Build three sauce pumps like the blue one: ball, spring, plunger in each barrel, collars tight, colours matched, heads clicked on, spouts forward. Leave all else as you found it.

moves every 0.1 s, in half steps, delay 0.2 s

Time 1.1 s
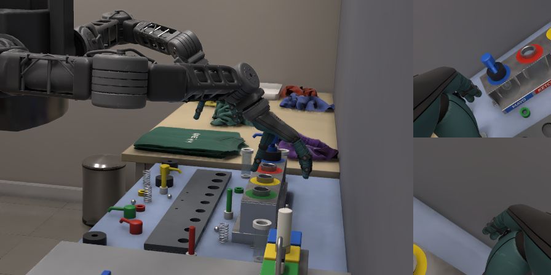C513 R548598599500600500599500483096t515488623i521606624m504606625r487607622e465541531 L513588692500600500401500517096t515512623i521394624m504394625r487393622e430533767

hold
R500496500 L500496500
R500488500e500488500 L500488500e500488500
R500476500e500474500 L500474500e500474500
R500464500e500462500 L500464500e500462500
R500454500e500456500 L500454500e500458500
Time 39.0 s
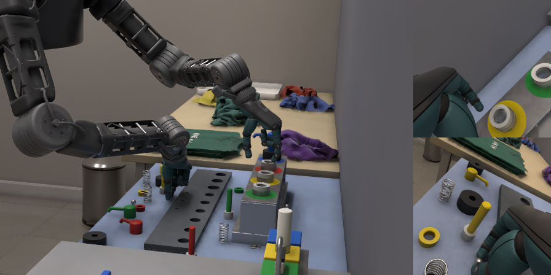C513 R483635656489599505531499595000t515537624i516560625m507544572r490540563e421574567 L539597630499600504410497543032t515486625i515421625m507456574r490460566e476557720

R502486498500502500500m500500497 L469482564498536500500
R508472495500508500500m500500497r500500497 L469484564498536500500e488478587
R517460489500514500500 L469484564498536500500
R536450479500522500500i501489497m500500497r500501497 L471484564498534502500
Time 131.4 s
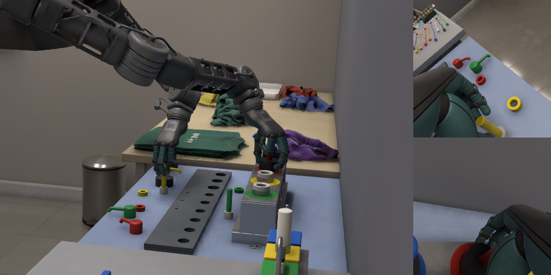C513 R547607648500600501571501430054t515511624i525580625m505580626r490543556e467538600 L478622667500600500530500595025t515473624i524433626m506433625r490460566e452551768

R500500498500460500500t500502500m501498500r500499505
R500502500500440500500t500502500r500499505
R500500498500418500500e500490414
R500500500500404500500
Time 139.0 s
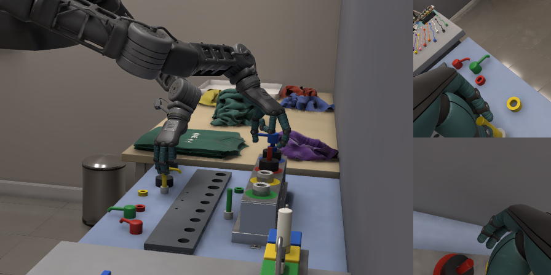C513 R545591645501600501582500442062t515508625i524586625m506585625r490540566e470533587 L478621667500600500531500595005t515464624i524445626m506444625r490460562e452551768

R450490442500464502500 L523468482500488500500m500506497r500499497
R450492440500464502500 L542460469500482500500t502488496
R448496438502464500500 L559454458500480500500i499507497r500499498
R448498436502464500500e451482402 L572452449500480502500r500499498
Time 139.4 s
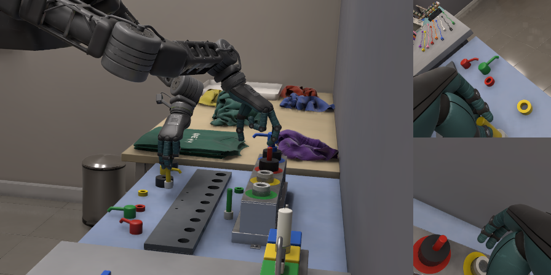C513 R535588634501600500594499465062t515508625i524586625m506585625r490540566e466532565 L481616665501600500525500597005t515464624i523445626m506444625r490459558e454551768

R446498436500464502500 L578450443500480500500t502487496r500499499
R448498438500464502500 L580450442500480500500i498507497r500498499
R450500440500464500500 L580452442500480500500
R450502440500466500500 L582454442500480500500i498508497
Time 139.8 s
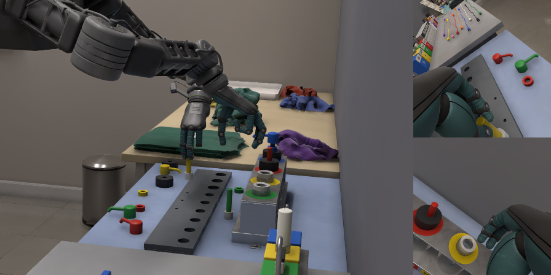C513 R524588620501600501600499491062t515508625i524586625m506585625r490540566e455528544 L497605654500600500511500599004t515464624i524445625m506444625r490458556e461553759

R454504443500466500500 L582454442500480498500
R461508453500468502500 L582456442500480498500t502486495
R470508466500472502500 L585458440500478498500m499506497
R481508479500480500500e474482478 L587462440500478500500
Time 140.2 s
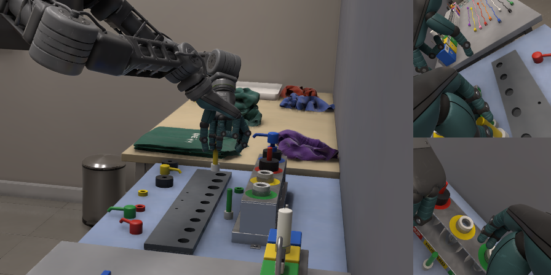C513 R513589607501600500598499520062t515508625i524586625m506585625r490540566e438523526 L516594640500600500494500600004t515464624i524445625m506444625r490456555e474553741

R491508485500486500500 L585464440500478500500
R496506494502492500500 L576472447500480498500
R498504498502494500500 L565482455500480498500
R498504500 L549496465500482498500
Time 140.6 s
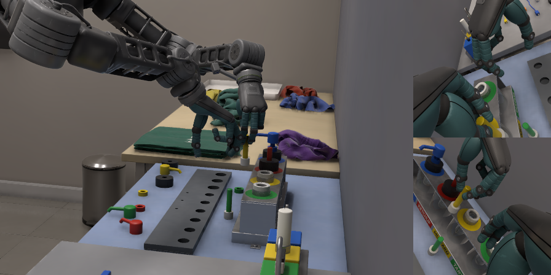C513 R510590603501600500595499531062t515508625i524586625m506585625r490540566e434521523 L532587628499600500480499598004t515463624i524445625m505444625r490456555e481550729

L534504474500486498500
L519510487500490498500
L508510497
L502508500500498500500
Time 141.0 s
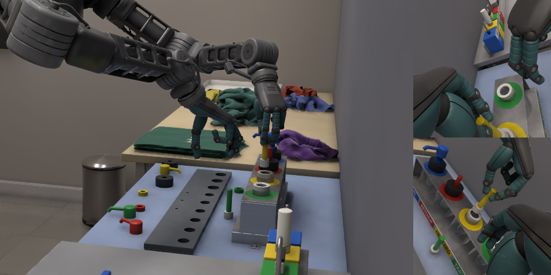C513 R510591603501600501594499533062t515508625i524586625m506585625r490540566e434521523 L542587621500600501468499595004t515463624i524445625m505444625r490456555e484547718

hold
hold
hold
L500502500496500500500
L500506502492500501500
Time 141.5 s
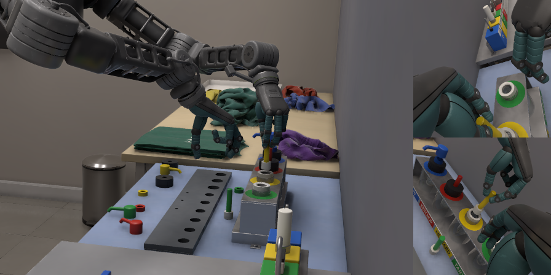C513 R510591603501600501595499533062t515508625i524586625m506585625r490540566e434521523 L543588621500600501467499594004t515463624i524445625m505444625r490456555e484547717

L500508502492500503500
L502510502494500504500
L502508500
L500506500
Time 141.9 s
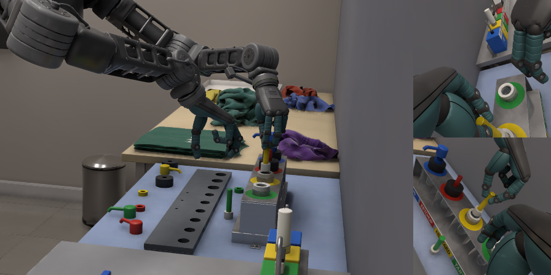C513 R510591603501600501595499533062t515508625i524586625m506585625r490540566e434521523 L542589621499600497467503594004t515463624i524445625m505444625r490456555e483549718

L500504500
hold
hold
hold
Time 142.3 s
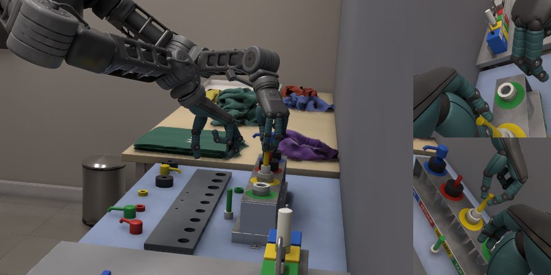C513 R510591603501600501595499533062t515508625i524586625m506585625r490540566e434521523 L543590621498600495467504594004t515463624i524445625m505444625r490456555e483549718

L500506500t502487496i498509497
L500514500
L498522500
L498530500
L500536500
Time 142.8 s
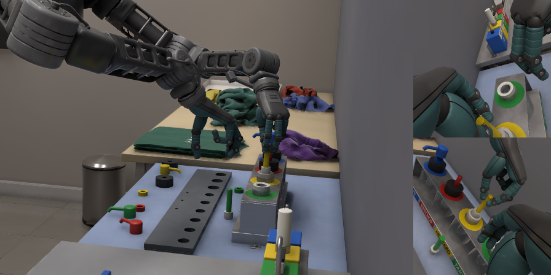C513 R510591603501600501595499533062t515508625i524586625m506585625r490540566e434521523 L543592621498600495467504594004t515464624i524446626m505444625r490456555e483550718

L500536500
L498530502
L496524504502500500500
L498516504
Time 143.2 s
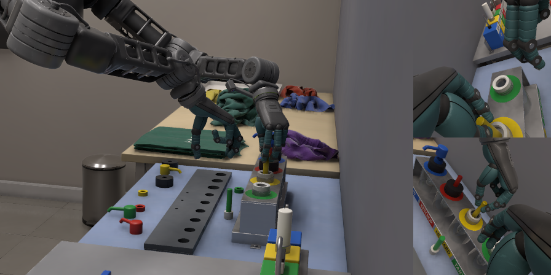C513 R510591603501600501595499533062t515508625i524586625m506585625r490540566e434521523 L543598621498600495467504594004t515464624i524446626m505444625r490456555e481551717

L498512504
hold
hold
R496502502500496500500m500501500 L498504500t502490497i498507497m500504498
R494504502500490500500 L500498498500500500500t501497499i499502499m500501499
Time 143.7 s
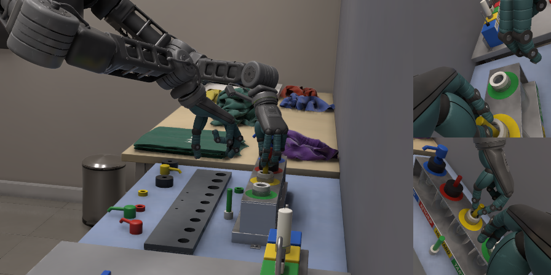C513 R510591603501600501595499533062t515508625i524586625m506585625r490540566e434521523 L543600622498600496467504594003t514464624i524446626m505444625r490456555e481552717

R486510501498484500500 L500496498t500501500i500499500m500499500
R478516502498478500500 L500494500t500503500i500497500m500497500
R468524504500472502500 L500484500t500504500i500495500m500495500
R460530505500468502500 L500470500500502500500t501510500i501487500m500489500r500502504
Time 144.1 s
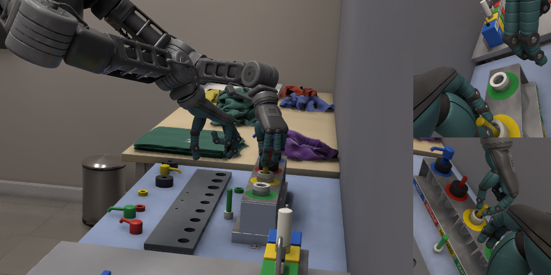C513 R509592603501600500592499539063t515508625i524586625m506586625r490540566e433520522 L543600621498600496467504594006t514465624i524445626m505443625r490456555e481552716

R457532507500466500500 L498456500500508500500t501507500i500490500m500492501r500503506
R457532507500466500500 L490452501500514500500t500503500r500502507e515480511
R464528505500470500500 L476472504502524498500m501499500r500501506
R472520504500474500500 L464502505502534498500
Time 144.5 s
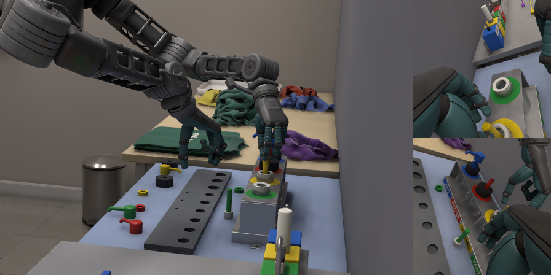C513 R500598605501600500579499561063t515508625i524586625m506586625r490540566e429520520 L542593621498600496470504595026t515474624i524433626m505433625r490459560e483549718

R480514503500480500500 L453528507502538498500r500500502
R488508501500486500500 L451542507502538498500r500500501
R496504500500492502500 L451552507502538498500r500500501
R498502500500496502500 L453556507502538500500
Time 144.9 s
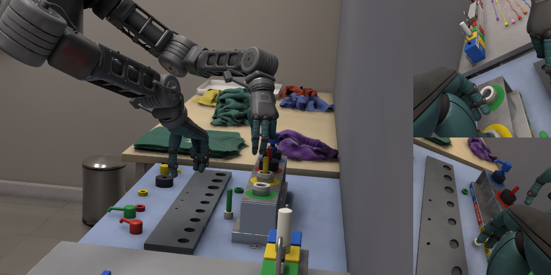C513 R494602605501600500568499573063t515508625i524586625m506586625r490540566e428519520 L535593623499600497491503600026t515473624i524433626m506433625r490460565e483550720

R498502500500498500500e506490500 L460554505502534500500
Re504494500 L468548504502528498500
L478536502502520498500
L488526503502514498500
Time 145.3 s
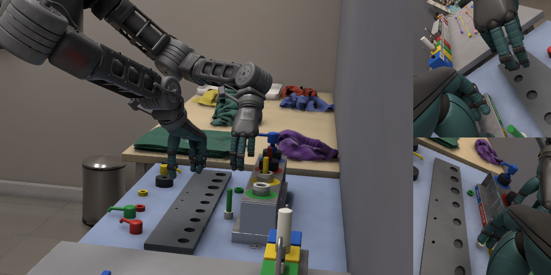C513 R494603605501600500565500576063t515508625i524586625m506586625r490540566e429518520 L525606624499600499520501598026t515473624i524433626m506433625r490460566e480553719

L494516502500510500500
L498510500500506500500
hold
hold
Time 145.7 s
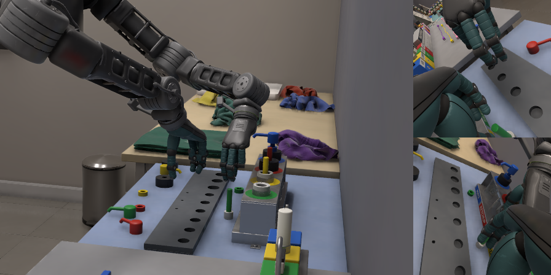C513 R494603605501600500565500576063t515508625i524586625m506586625r490540566e429518520 L522611624500600500530500595026t515473624i524433626m506433625r490460566e479554717

hold
L500514496
L498528494
L496538494
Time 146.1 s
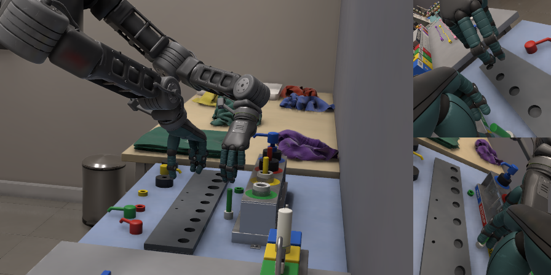C513 R494603605501600500565500576063t515508625i524586625m506586625r490540566e429518520 L522611624501600500531500595026t515473624i524433626m506433625r490460566e479554717

R500500500 L498538496
L500530498
L500518500
L500512500
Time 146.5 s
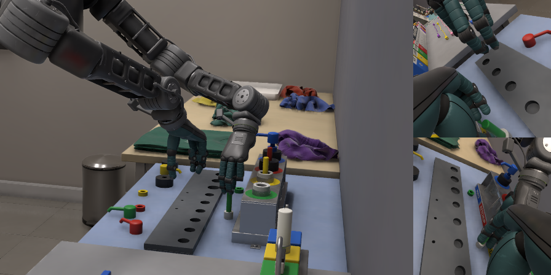C513 R494603605501600500565500576063t515508625i524586625m506586625r490540566e429518520 L522619623500600500531500595026t515473624i524433626m506433625r490460566e478556714

L500508500
hold
hold
hold
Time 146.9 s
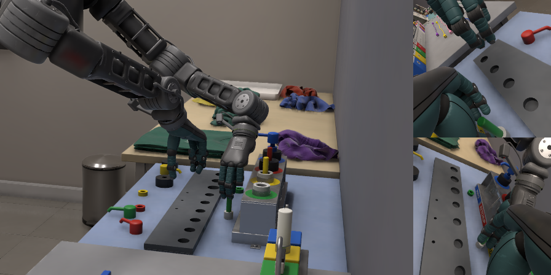C513 R494603605501600500565500576063t515508625i524586625m506586625r490540566e429518520 L522621623500600500531500595026t515473624i524433626m506433625r490460566e477557713

R494498506500504500500t500511500i500488500m500488500 L500500502t500495500i500506500m500505500
R485498515500508500500t500503500i500498500m500498500
R468508530500514500500t501508499i499496500m500496499r500500498 L500500502t500495500i500506500m500505500
R455520541500518500500t500503500i500495500m500495500r501500500 Lt500495500i500506500m500505500
R442534554500520500500t500503500i500495500m500495500r500500501 Lt500496500i500506500m500505500
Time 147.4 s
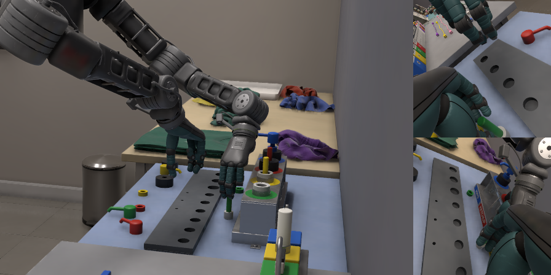C513 R492603607501600500567500574050t515514625i524579625m506579626r490540566e429519520 L522621623501600500531500595018t515470624i524437626m506436625r490460566e477557713

R435542562500522500500t500503500i500496500m500495500 Lt500496500i500506500m500505500
R433548565502522500500t500505499m500498499r500501500 Lt500495500i500507500m500505500
R435552564502522500500t500502500m500499500r501500500 Lt501500500i500501499m500505500
R442550554500520498500t500504500i500497500m500497500r500500499 L500494500t501496498i499504498m500501499
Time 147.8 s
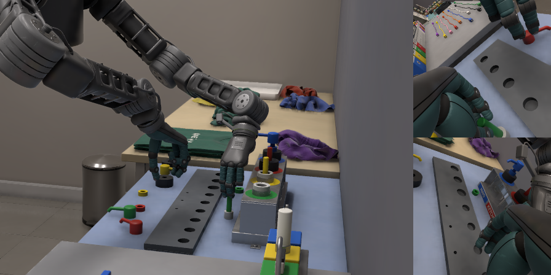C513 R481609617500600500577500564043t515518624i524575625m506575625r490540566e427531523 L522621623500600500531500595008t515466625i524443626m506442625r490460566e477557713

R453544543500518498500t500499501i500499500m500500501r500499500e491556535 L500484500t501489497i498505498m499503498r500500498
R466536530500514500500t500499500 L500466498500498500500t501484495i498507498m499504497r500500497
R478528521500510500500i500501500m500501500r500500501 L502450496500494500500r500500497
R487520511500506500500 L505430492500488500500i498509496m500506497r500500497
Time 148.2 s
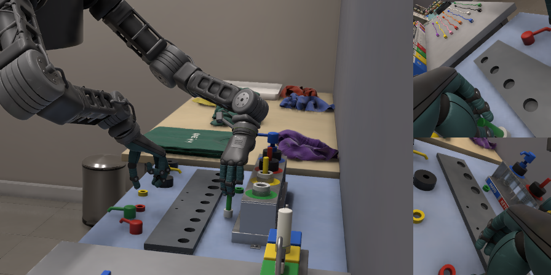C513 R468620629501600501586499551037t515521624i524573625m506573625r490540566e425545531 L522620624500600500531500595006t515465625i524445626m506444625r490460565e477556714

R494512506500504500500 L507414482500484500500r500500497
R500506500 L514406469500478500500i498509497r500500497
L519408455500470502500t502486495r500500497e525472486
L522422443498464502500m500507497r500499497
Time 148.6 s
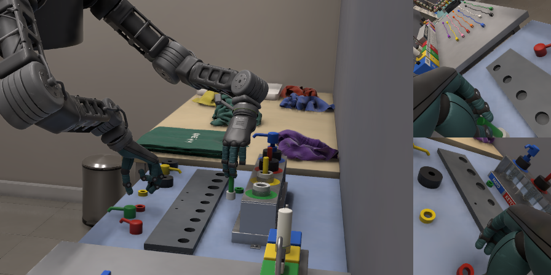C513 R465624632501600501589499546039t515520624i524573625m506574625r490540566e423550534 L523603621501600500521499598004t514464624i524445626m506444625r490459561e481552717

L526440440500462500500
L531460436500462500500r500499498
L535476438500464500500
L534490446500468500500
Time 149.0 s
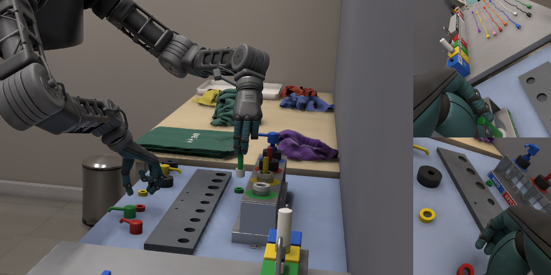C513 R465624632501600501589499546039t515520624i524573625m506574625r490540566e423551534 L527589611500600500498500600004t514464624i524445626m507444625r490459558e484548711

L531500458500472498500t502485495r500499499
L526506470500478498500
L521508481500484498500
L517508491498490500500
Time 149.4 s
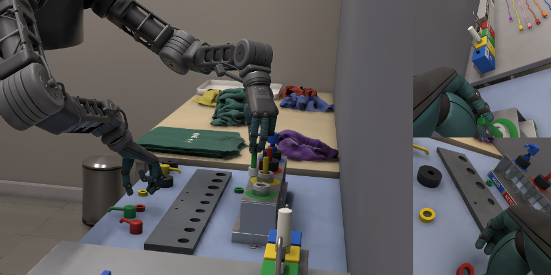C513 R465624632501600501589499546039t515520624i524573625m506574625r490540566e423551534 L534586599500600500474500597004t514464624i524445626m507444625r490458556e485544700

L510506495
L506504498500498500500
hold
hold
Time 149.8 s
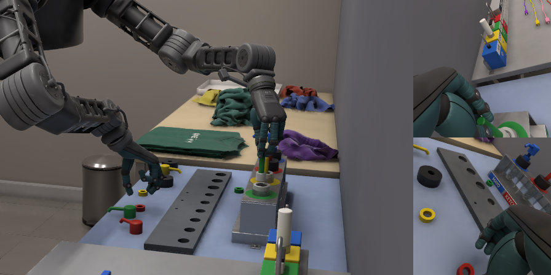C513 R465624632501600501589499546039t515520624i524573625m506574625r490540566e423551534 L538587597499600500467500594004t514464624i524445626m507444625r490457556e485543696

hold
L500504500498500500500
L502508500496500500500
L502510500494500502500
L502512500
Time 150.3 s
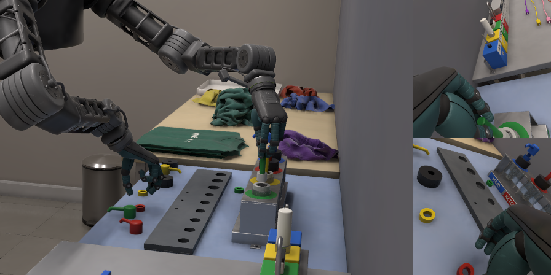C513 R465624632501600501589499546039t515520624i524573625m506574625r490540566e423551534 L538588596500600500466500594004t514464624i524445626m507444625r490457556e485543696

L500510500
L498506498498500500500
hold
L500502500
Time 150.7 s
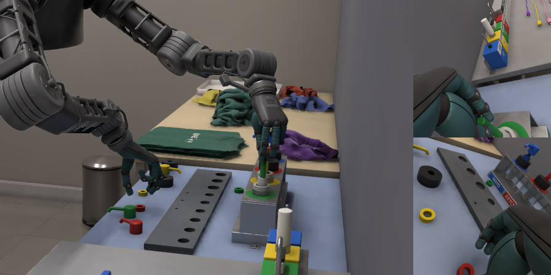C513 R465624632501600501589499546039t515520624i524573625m506574625r490540566e423551534 L539590596499600497466503594004t514464624i524445626m507444625r490457556e484545696

hold
hold
R500514500 L500506500
R500530500 L500514500
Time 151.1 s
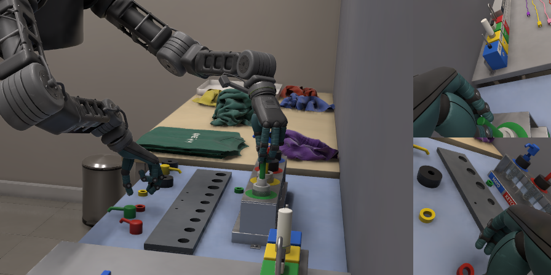C513 R465624632501600501589499546039t515520624i524573625m506574625r490540566e423551534 L539590596499600496466504594004t514464624i524445626m507444625r490457556e484545696

R500538500 L500524502
R500538500 L500530502
R500530498 L500534500
R500520498 L498534500
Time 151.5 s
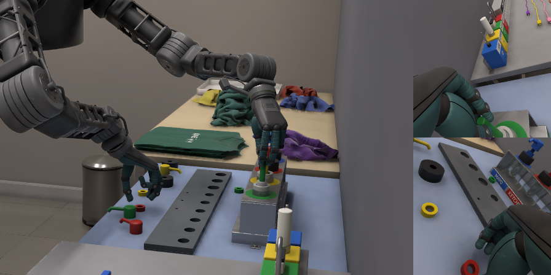C513 R465629632500600501589499546039t515520624i524573625m506574625r490540566e423552535 L539593596499600496466503594004t514464624i524445626m507444625r490457556e483546696

R500512500 L498530502502500500500
L500524504
R500502500 L500514504
L498514506
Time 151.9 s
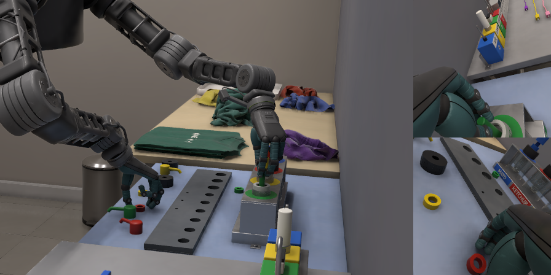C513 R465634632501600501589499546039t515520624i524573625m506574625r490540566e422554536 L539599596499600497466503594004t514464624i524445626m507444625r490457556e482547695

hold
R498500502
L498514504502500502500
hold
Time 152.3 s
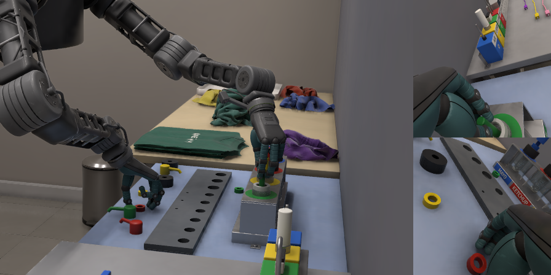C513 R466635632501600501589499546039t515520624i524573625m506574625r490540566e422554537 L539600596500600496466503594004t514464624i524446626m507444625r490457556e481548695

hold
L498514506t503485495
hold
hold
R496500502
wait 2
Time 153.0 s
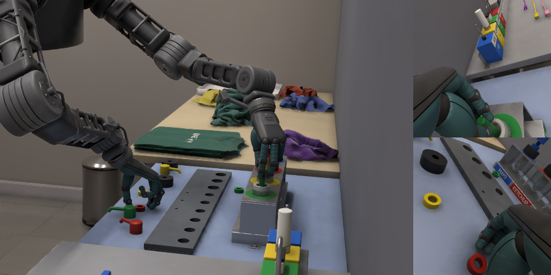C513 R466635632501600501589499546039t515520624i524573625m506574625r490540566e422554537 L539600596499600496467503594004t515464624i524446626m507444625r490457556e482548695

hold
Rt500505500i500495500m500495500 L500506502t501492498i499505499m499503499
R498500500498502500500 L500500500500500500500t500499500i500501500m500501500
Ri500495500m500495500 L500498500t500502500i500498500m500498500
R500500500500500500500t500504500i500495500m500495500 L500498500t500504500i500495500m501496500
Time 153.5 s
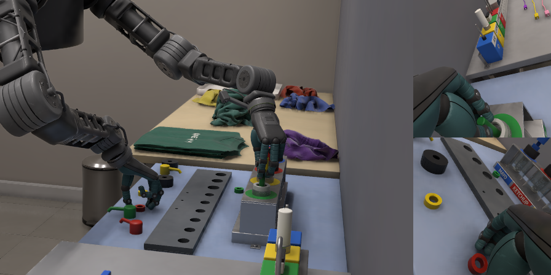C513 R465635632501600500589499546032t515523624i524570625m506570625r490540566e422555537 L539599596499600496467503594005t514465625i524445627m506444625r490457556e482547695

R500500500i500495500m500495500 L500486500t500510500i500486500m500489500r500501502
Rt500504500i500495500m500495500 L500472500t501521499i500474498m500479499r500501505
Rt500504500i500494500m500495500 L497462508500506500500t501524500i499475499m500475500r500501506
Rt500499500i500496500m500499500 L493460518500514500500t500517500i499483499m500482500r500501506
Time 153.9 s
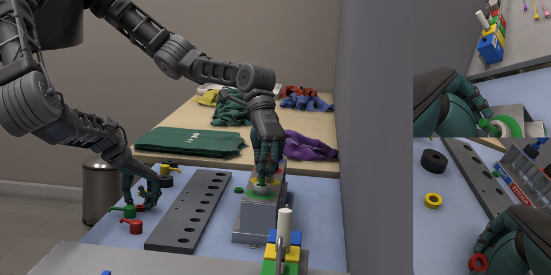C513 R465635632501600500589499546023t515527624i524565626m506565625r490540566e422555537 L538598596499600496467503594022t514472625i524435626m507436625r490458557e482547695

Rt500505499i500498499m500498499r500500499 L481470545500526500500t500508500r500501505
Rt501512497i499497498m500496498r500500497 L469484572502534500500i500498500e507508575
L459500591502536500500r500501502
Ri499495499m500495498r500500497 L455508597502534500500
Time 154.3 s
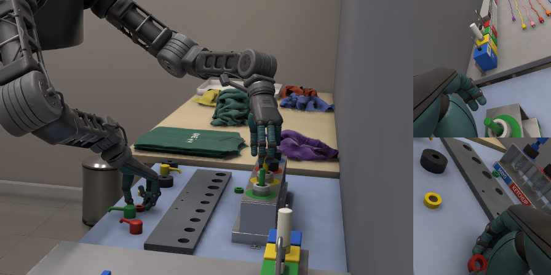C513 R465635632501600500589499546021t515527624i524562626m506563625r490540566e422554537 L536591603499600497480503598064t515492625i524413625m507414625r490459564e484547701

Rr500500497 L453512599500532500500i500501500r500500501
Rr500500497 L453514601500532500500
R500494500r500500497e508494499 L455518601502532502500
R502484500 L455518599502530502500
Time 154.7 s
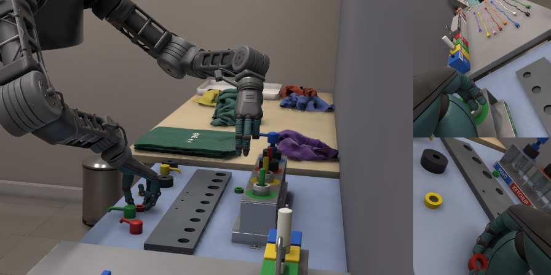C513 R465635632501600500589499546020t515528624i524562626m507563625r490540561e422554537 L525592626499600497507503600064t515493624i524414625m507414625r490460566e481551725

R512470501500504500500r500501497 L455520599502528500500
R522460504500506500500 L455522599502528500500
R541450509500508500500 L455522599502528502500
R563444511500510500500r500501498 L457522597500528502500
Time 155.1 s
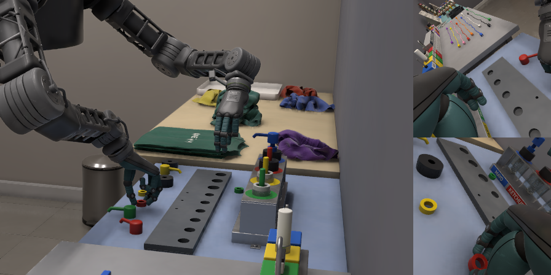C513 R467630632501600501590499544020t515528624i524562626m507563625r490541558e423553536 L516596644499600499526501597064t515493624i524414625m507414625r490460566e476552738

R579442514500510500500e549486518 L457524597500528500500
R587444516498512500500e557484522 L455524597502528500500
R593444517498512500500e556486528 L457524597502528500500
R593448517500510500500e552486530 L457526597500528500500
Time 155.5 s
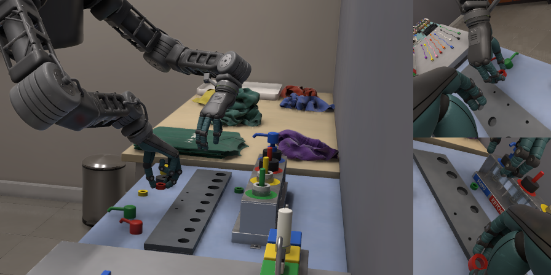C513 R480618634500600500593499538020t515528624i524562626m507563625r490542556e430551538 L507601665499600499545501589064t515493624i524414625m507414625r490460566e468551754

R593450517500510500500e552484530 L455528595500528500500
R593452517500512498500e552484534 L455528595502528500500
R595452517500512498500 L457528595502528500500
R597454515500510500500 L457530597502530500500
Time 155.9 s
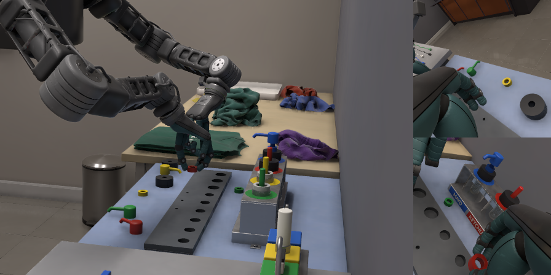C513 R503606639501600500596499529020t515528624i524562626m507563625r490542556e445547546 L496607688500600500565500576064t515493624i524414625m507414625r490460566e458544771

R597454517500510500500 L457530595500530500500
R597456517500512498500e549476548 L457532595500530500500
R597458517500512498500 L457536593500530500500
R597462515500512500500 L459538589502532500500
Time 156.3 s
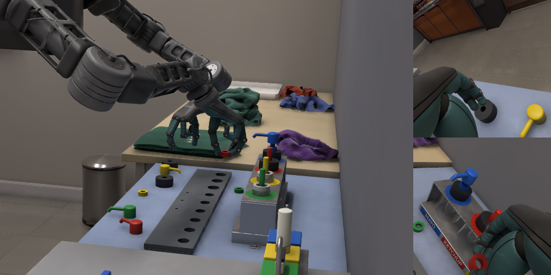C513 R523596642501600500598499521020t515528624i524562626m507563625r490542556e455543556 L487613709500600500580500560064t515493624i524414625m507414625r490460566e450536780

R587468514500510500500 L464536576502530500500
R573474513500510498500 L472532560500528500500
R555484510500510498500t501512497i499493498m499493498r500501500 L483528539500522500500
R540490505500508500500t501510498i499495498m499494498 L490522521500514500500
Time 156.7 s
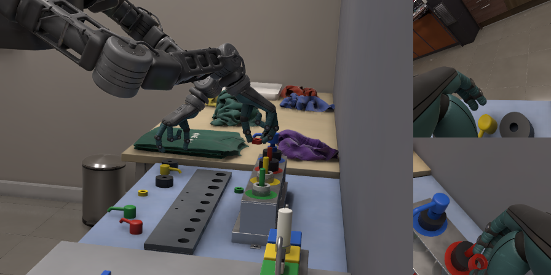C513 R540590645500600500599500514020t515528624i524562626m507563625r490542556e462539565 L480620724500600500590500544064t515493624i524414625m507414625r490460566e446532784

R524498502500506500500 L495514508500508500500
R512502501m500495498 L498506504500506498500
R504504502500502498500 L500502500
hold
